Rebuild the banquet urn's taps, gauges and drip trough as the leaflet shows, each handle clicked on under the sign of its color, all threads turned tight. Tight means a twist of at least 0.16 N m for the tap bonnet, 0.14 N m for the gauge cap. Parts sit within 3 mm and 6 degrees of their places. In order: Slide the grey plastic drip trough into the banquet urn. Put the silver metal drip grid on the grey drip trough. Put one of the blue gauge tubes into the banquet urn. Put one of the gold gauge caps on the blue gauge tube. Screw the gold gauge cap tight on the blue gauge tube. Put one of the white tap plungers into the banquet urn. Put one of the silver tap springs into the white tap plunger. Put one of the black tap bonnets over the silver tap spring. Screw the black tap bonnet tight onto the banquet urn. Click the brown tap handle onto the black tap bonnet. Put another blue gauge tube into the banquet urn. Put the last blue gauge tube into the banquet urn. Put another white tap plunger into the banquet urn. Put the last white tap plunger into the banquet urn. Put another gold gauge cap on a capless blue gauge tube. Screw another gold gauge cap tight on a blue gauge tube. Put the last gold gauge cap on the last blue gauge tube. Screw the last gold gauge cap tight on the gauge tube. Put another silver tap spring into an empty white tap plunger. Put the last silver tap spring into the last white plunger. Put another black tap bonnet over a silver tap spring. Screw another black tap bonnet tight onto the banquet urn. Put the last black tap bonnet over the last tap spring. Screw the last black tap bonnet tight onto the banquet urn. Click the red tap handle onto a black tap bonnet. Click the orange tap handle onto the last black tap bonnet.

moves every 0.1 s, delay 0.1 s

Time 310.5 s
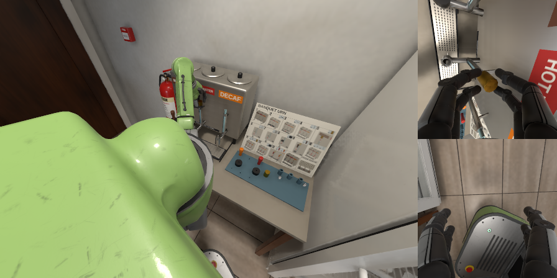C546 R570764203506599486449491415126t518426647i518574647m482574647r482426647e531638188 L483613429520589540531455584024t519522647i518481647m482479647r482520647e476600341 E558546

L501498497494449484500
L501500498495449484500t500498500
L501500499496449483500
L500499499497448483500
L501499499498449483500
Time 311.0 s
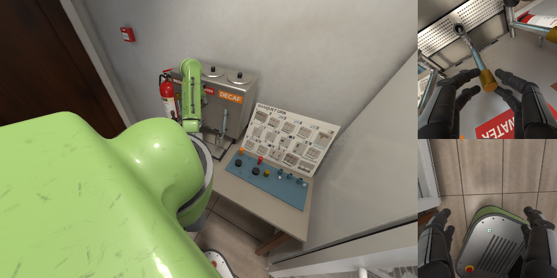C546 R570764203506599486449491415126t518426647i518574647m482574647r482426647e531638189 L483612429505589545432470567024t518520647i518480647m482480647r482521647e481600337 E558546

L501498499499449483500
L501499498500449483500t500496500i500503500m500503500r500497500
L501498498502448483500t500494500i500505500m500505500r500495500
L501499498502452485500t500494500i500505500m500505500r500495500
L500499499502470490500t500494500i500505500m500505500r500494500
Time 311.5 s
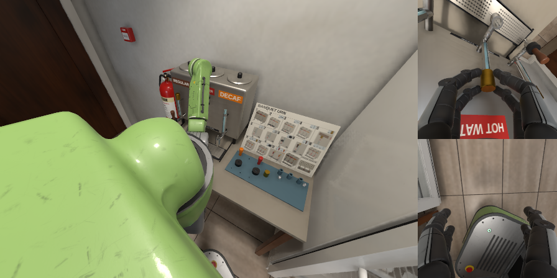C546 R570764203506599486449491415126t518426647i518574647m482574647r482426647e531638189 L483612429490589545401497485015t518515647i518484647m482484647r482517647e485597336 E558546

L500499499501491496500t500494500i500505500m500505500r500494500
L499499498500513499500t500494500i500505500m500505500r500494500
L498499498500528500500t500500499i500505500m500505500r500499500
L497499499500535500500i500505500m500500499
L497499499500536500500t500497499i500502499m500503499r500496498
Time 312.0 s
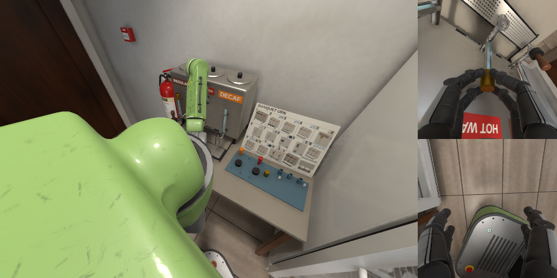C546 R570764203506599486449491415126t518426647i518574647m482574647r482426647e531638189 L483612429501589545400500501005t518510647i518489647m482488647r482514648e483597335 E558546

L497499499501536500500t500492498i500509496m500510496r500488496
L497498500501534499500t500488496i500516492m500517493r500480492
L499498500501522499500t499488495i500518491m500519491r500478490
L500498499501509500500t499488495i500520490m500520490r500478490
L501498498501502500500r500480490
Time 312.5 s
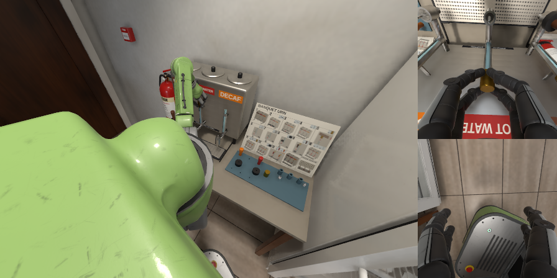C546 R571764203506599486449491415126t518426647i518574647m482574647r482426647e531638189 L483612429523589539413501550001t521505645i518488647m482490647r482511647e476594338 E558546

hold
L500499498501503499500
L499499499501515499500
L499499499501528499500
L498499500502534499500
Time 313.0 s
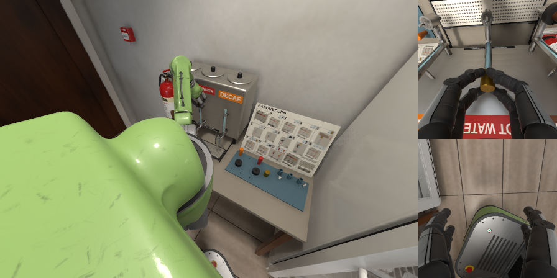C546 R570764203506599486449491415126t518426647i518574647m482574647r482426647e531638189 L483612430527590534421500562000t522504645i518488647m482492646r482510647e475593339 E558546

L498499500502537498500
L498499500502537498500
L498498500502534498500
L498497499502522498500
Lt495496499i500524489m500512493r500483492
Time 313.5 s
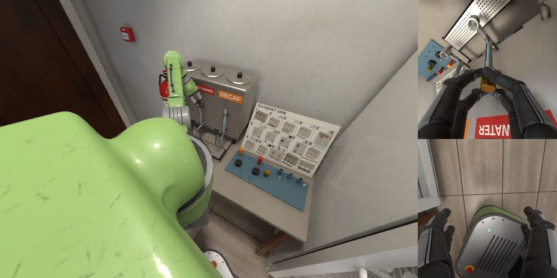C546 R570764203506599486449491415126t518426647i518574647m482574647r482426647e531638189 L483613430543590511472502596000t523497641i518488647m482499644r482506645e469580349 E558546

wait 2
Lt496496499
Lt496502501i500517493m500505496r500490495
Lt496513503i500503497m500491500r500504499
L497497498t496522505i500493499m500482502r500514501
Lt496524505i500492499m500481502r500515501
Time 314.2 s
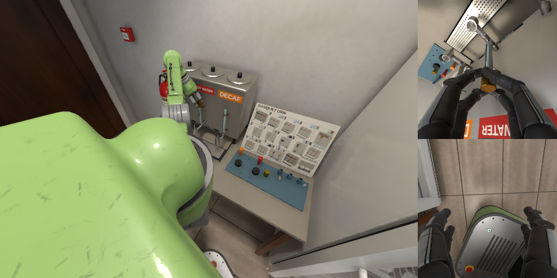C546 R570764203506599486449491415126t518426647i518574647m482574647r482426647e530638189 L483613429543590510475501597000t523498641i518488647m482498644r482507646e468579350 E558546

Lt497527506m500483502r500513501
L499498502501500499500t497526506m500494501r500509500
Lt498508502r500502500
Lt499497500m500502500r500498500
Lt500493500
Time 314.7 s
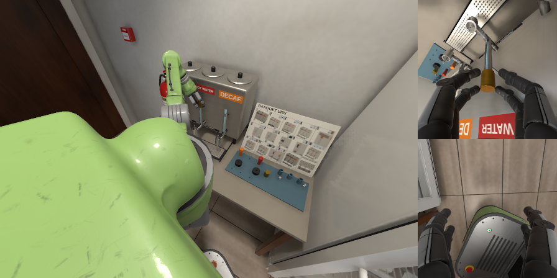C546 R571764203506599486449491415126t518426647i518574647m482574647r482426647e531638188 L483613430544589511475501597031t518528647i518480646m482478647r482523647e468579350 E558546

hold
hold
L499499499500499500500
L500499499500494500500
L500499498500487500500
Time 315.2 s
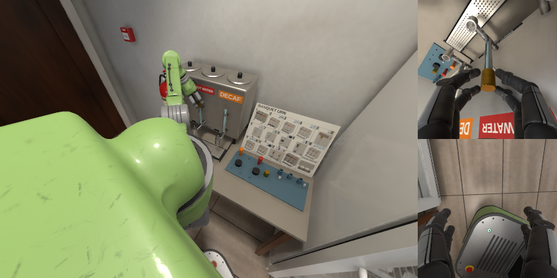C546 R570764203506599486449491415126t518426647i518574647m482574647r482426647e531638189 L483612430544589512474500596024t518521647i518480646m482480647r482520647e468580349 E558546

L501499497500478500500
L501499496500470500500
L502500496500462500500
L502500496500455500500
L503500497499451500500
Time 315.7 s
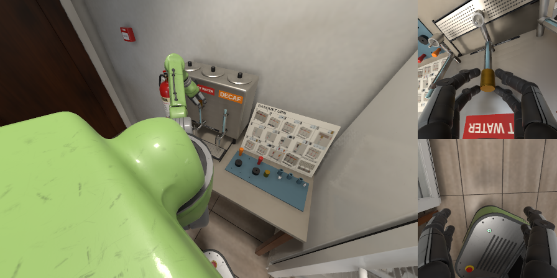C546 R570764203506599486449491415126t518426647i518574647m482574647r482426647e531638189 L483612430535589530435500576024t518521647i518480646m482480647r482520647e472589342 E558546

L503500497499451500500
L503500498500453500500
L503500498500458500500
L502499498500465500500
L501499499500473500500
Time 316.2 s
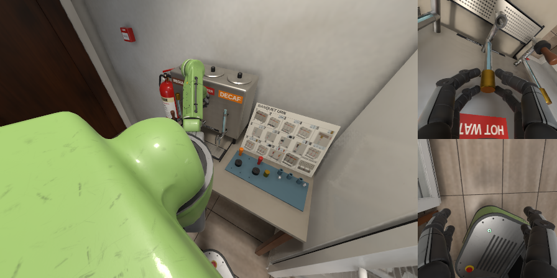C546 R570764203506599486449491415126t518426647i518574647m482574647r482426647e531638189 L483613430502589546400501502024t518521647i518480646m482480647r482520647e482596334 E558546

L501499499500483500500
L501499499500490500500
L500499498500494500500
L500499498500496500500t500496499i500502500m500503500r500497500
L500499498500498500500t500494499i500504500m500505500r500495500
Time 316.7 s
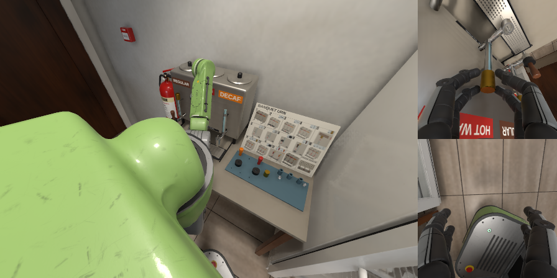C546 R570764203506599486449491415126t518426647i518574647m482574647r482426647e531638189 L484613429488589544404501472024t518521647i518480646m482480647r482520647e486595334 E558546

Lt500494500m500505500r500495500
Lt500495500i500504500m500505500r500495500
Lt500496500i500504500m500505500r500495500
Lt500495500i500504500m500505500r500495500
Lt500495500i500504500m500502500r500500499
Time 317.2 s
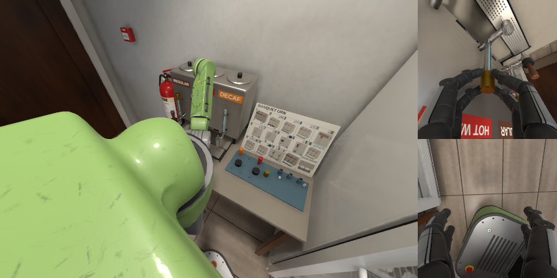C546 R570764203506599486449491415126t518426647i518574647m482574647r482426647e531638189 L484613429487589544405501470011t518512647i518485646m482486647r482514647e486594335 E558546

Lt500501500i500504501m500500499
L500499499t500501499i500504500m500500499r500501499
Li500505500
Lt500496499i500503499m500504499r500497499
Lt500492497i500508496m500510496r500490496
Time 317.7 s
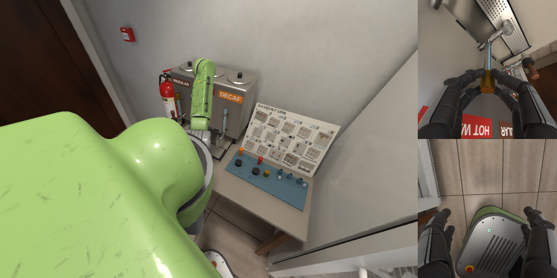C546 R570764203506599486449491415126t518426647i518574647m482574647r482426647e531638189 L484613429487589544405501470006t518512646i518490647m482486647r482515646e486594335 E558546

Lt500489496i500513494m500515494r500485494
Li500514493
L499498498500502501500r500487495
L498498498500515501500
L497498498501529500500t500491496i500515493m500514494r500486494
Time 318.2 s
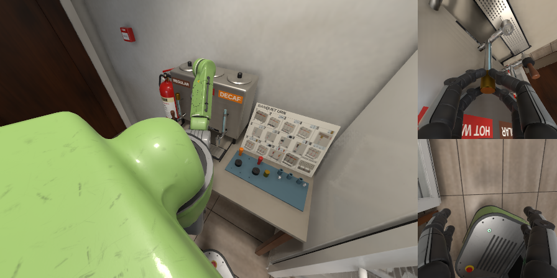C546 R570764203506599486449491415126t518426647i518574647m482574647r482426647e531638189 L484613429488589543404500473002t519509646i518490646m482489646r482513646e486594335 E558546

L496498498501537499500t499491496i500517492m500515493r500484493
L496498499501539500500t498491496i500519491m500516492r500482492
L497498499501540500500m500516491
L497498498502540500500t497494497i500521490m500515492
L497497498502540500500
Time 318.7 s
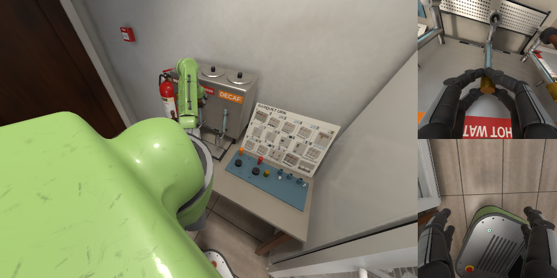C546 R570764203506599486449491415126t518426647i518574647m482574647r482426647e531638188 L483613430518590540407501538000t522501642i518489647m482494645r482510645e478594335 E558546

L497497499502540500500
L496496499502539499500
L496496500503539499500
L495496500503540499500t496498501i500523490m500509495r500485494
L495495501503538499500
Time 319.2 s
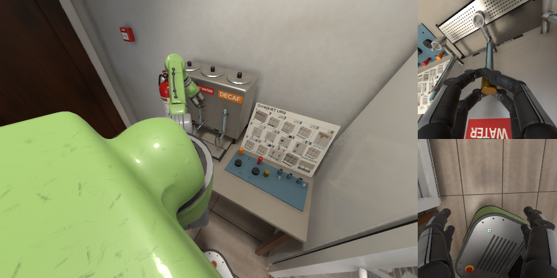C546 R570764203506599486449491415126t518426647i518574647m482574647r482426647e530638189 L483614429540590519453502588000t522495639i518488647m482500643r482509644e470585344 E558546

L496495501502524499500i500524489m500509494r500484493
Lt496500501i500526488m500510494r500483492
L496496500502502500500t496500501i500527488
hold
hold
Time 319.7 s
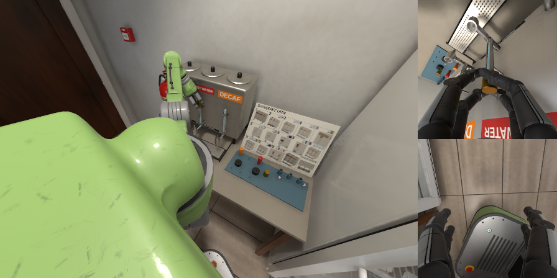C546 R570764203506599486449491415126t518426647i518574647m482574647r482426647e530638189 L483614429544589508480502598000t522493640i518487648m482501643r482507645e468576351 E558546

Lt498500500
Lt498506502i500519491m500503497r500490495
Lt498518505i500504496m500489501r500503499
Lt497525506i500493498m500479503r500512501
Lt497526507i500492499m500478503r500514501
L498497501t497529507m500482502r500513501
Lt497521504m500493500r500508500
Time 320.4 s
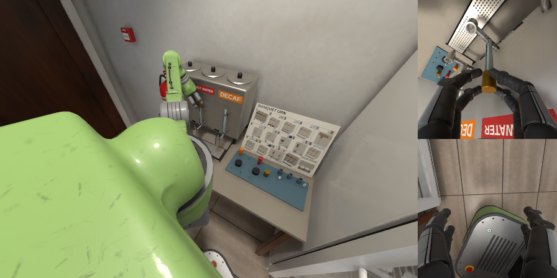C546 R570764203506599486449491415126t518426647i518574647m482574647r482426647e531638189 L483613430545589509480501598017t520515645i518482646m482481646r482519646e468576351 E558546

Lt499504501m500499500r500502500
L501497498t500496500m500502500r500498500
L500489497m500502500
L500480496t500498499i500498500m500499500r500500501
L500471492501500500500m500499500r500501500
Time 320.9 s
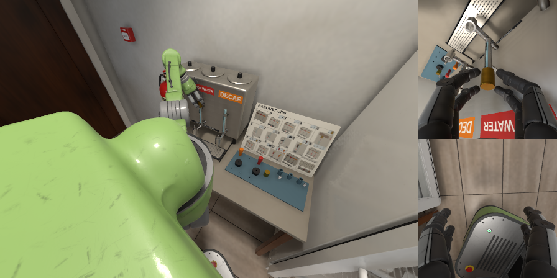C546 R570764203506599486449491415126t518426647i518574647m482574647r482426647e531638189 L483611430545589509480501598027t518522647i518479647m482478646r482522646e468575351 E558546

L502468486502499500500t500501500i500498500
L511478476504494501500
L522491468504488501500
L530505463503484501500
L533514461502483500500
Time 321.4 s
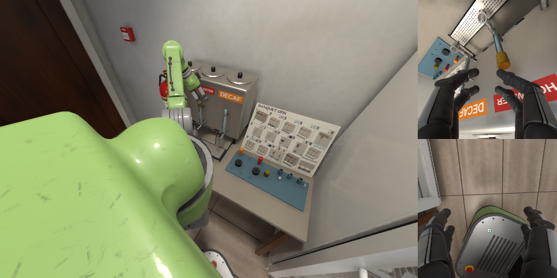C546 R571764203506599486449491415126t518426647i518574647m482574647r482426647e531638189 L489601420542589520468494595030t518523647i518477647m482477646r482523646e472576341 E558546

L533523460500483499500
L533527461499484498500
L533530463498484498500
L533530464497485498500
L535530465496485498500
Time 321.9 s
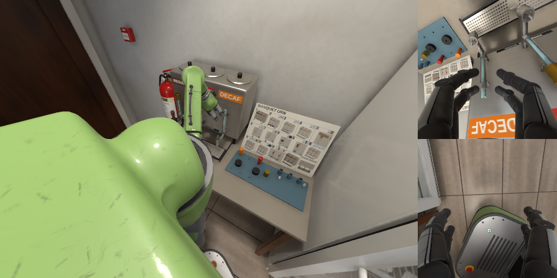C546 R570764203506599486449491415126t518426647i518574647m482574647r482426647e531638189 L507615400534588533439494579030t518523647i518477647m482477646r482523646e483600313 E558546

L537530467496486499500
L539529469496487499500
L539529471496488499500
L540529472496488500500
L540529473496488500500
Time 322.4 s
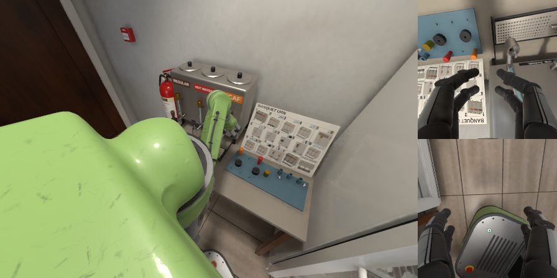C546 R570764203506599486449491415126t518426647i518574647m482574647r482426647e531638189 L525629386528589535423499564030t518523647i518477647m482477646r482523646e488609300 E558546

L541528473497488500500
L541528473497488500500
L541528473497488500500
L541528474498488501500
L541528474498488501500
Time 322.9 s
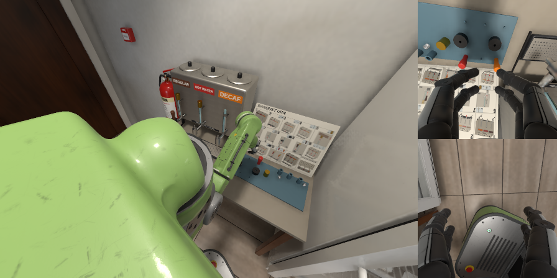C546 R570764203506599486449491415126t518426647i518574647m482574647r482426647e531638189 L547644373519591536411501545030t518523647i518477647m482477646r482523646e493614292 E558546

L541527474499487500500
L540527474499487500500
L538526476499488500500
L533522479499491500500
L527518482499493500500
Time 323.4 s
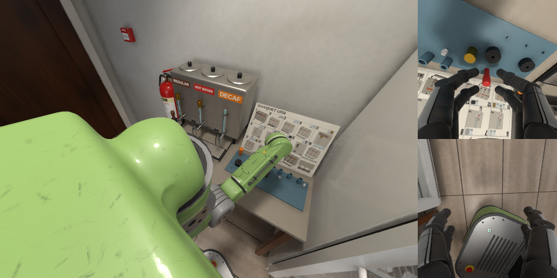C546 R570764203506599486449491415126t518426647i518574647m482574647r482426647e530638189 L569660359508592537402500522030t518523647i518477647m482477646r482523646e503616291 E558546

L520512487500496499500
L513508491500498499500
L506504495
L502501498
hold
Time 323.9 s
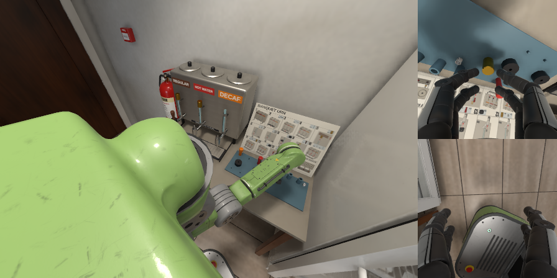C546 R570764203506599486449491415126t518426647i518574647m482574647r482426647e530638189 L576664356507593537402500518030t518523647i518477647m482477646r482523646e507616291 E558546

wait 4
L499500500
hold
L499499500
hold
hold
L499507500t500499500i500501500m500501500r500499500
L499515500t500496499i500506499m500506499r500494499
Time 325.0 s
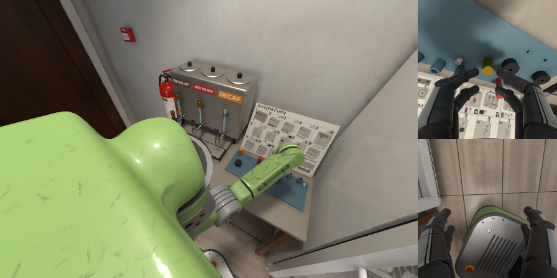C546 R570764203506599486449491415126t518426647i518574647m482574647r482426647e530638189 L576664356507593537402500518030t518523647i518477647m482477646r482523646e507617291 E558546

L498520500t500498500i500502500m500502500r500498500
L499520500t500497499i500504499m500504499r500496499
L499516500t500500501i500499501m500499501r500501501
L499510500i500499500
L499505499
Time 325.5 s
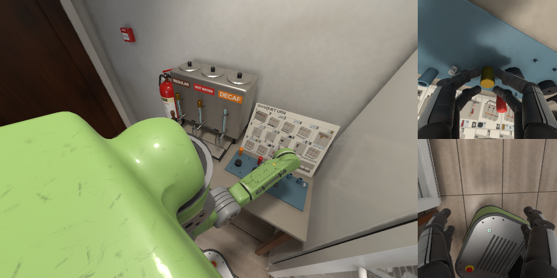C546 R570764203506599486449491415126t518426647i518574647m482574647r482426647e530638189 L575673356507593537402500518023t518520646i518481646m482481646r482519646e506619291 E558546

Li500499500m500499500r500501500
hold
Lt500496500i500502501m500504500r500496500
Lt500494500i500505500m500505500r500495500
Lt500494500m500505500r500495500
